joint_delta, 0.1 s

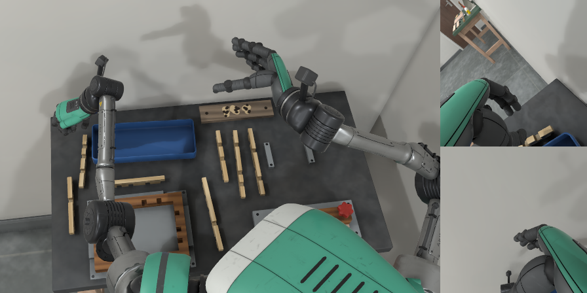R joints 103 24 -58 113 -127 72 -43, 438 126 607, 22 94 -25, 97 -25 -7, 96, tips 15 -12 123, 21 106 124, 4 106 125, -13 107 122, -28 104 102. L joints 51 27 -11 56 -10 -100 83, 570 509 118, 1 0 -100, 12 -99 0, 28, tips 15 -25 125, 24 -68 125, 6 -69 125, -10 -40 66, -22 -39 59. Torso joints 301. Base. Camera -225 154 1459, 50 -2 -87, 7 -100 6

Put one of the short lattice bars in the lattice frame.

R501499500500500501500500t500500500 L423512518603511466505499t500500500i500500499m500500500r499500500l500500500 B500500500
